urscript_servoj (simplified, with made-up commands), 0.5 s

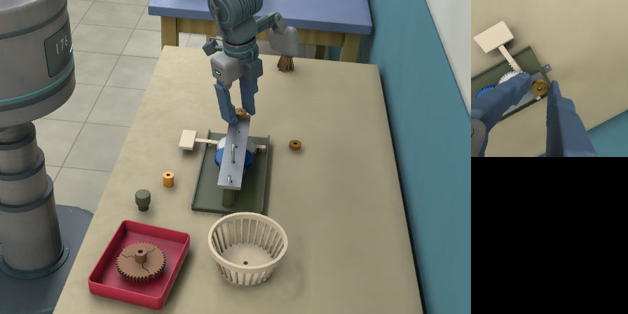R joints 14 52 104 28 20 3, 583 -92 82, 13 14 -98, 66 72 19, 34. Torso joints 256. Camera 656 -1173 771, -7 80 -60, 99 12 5
servoj([0.2377, 0.9153, 1.8139, 0.4916, 0.3530, 0.0459])
rq_move(157)
set_torso([0.256])

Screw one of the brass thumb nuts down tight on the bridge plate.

servoj([0.2363, 0.9589, 1.6947, 0.2629, 0.6180, -0.9041])
